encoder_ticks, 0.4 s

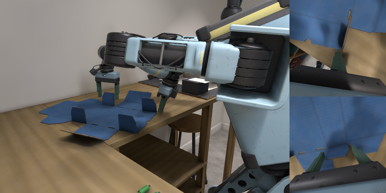R joints 118 4 -103 49 101 -82 -45, 633 -52 52, 0 0 -100, 100 -1 0, 86. L joints 119 4 -104 118 74 -83 116, 354 -35 23, 26 1 -96, 0 -100 -1, 0. Torso joints 427. Base. Camera 92 812 359, 35 -89 -30, -93 -37 0
3389,2089,871,2601,3202,1112,1531,86,3405,2095,863,3393,2888,1109,3370,0,427,0,0,2048

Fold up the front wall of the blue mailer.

3379,2087,865,2604,3193,1127,1534,86,3402,2065,847,3388,2844,1102,3404,0,427,0,0,2048
